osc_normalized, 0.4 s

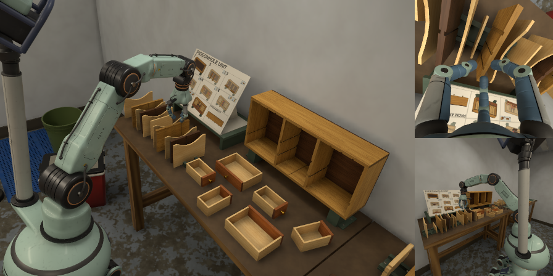R 558 114 172, -1 9 -100, 27 96 8, 29, tips 0 -22 147, 20 11 147, -20 11 147. Base. Camera -318 -812 943, 62 54 -57, 68 -73 6

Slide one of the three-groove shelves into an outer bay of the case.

[-0.032, 0.130, 0.007, -0.111, -0.011, 0.123, 0.59, 0.000, 0.000, 0.000, 0.000, 0.000, 0.000, 0.000, 0.000, 0.000, 0.000, 0.000, 0.000]
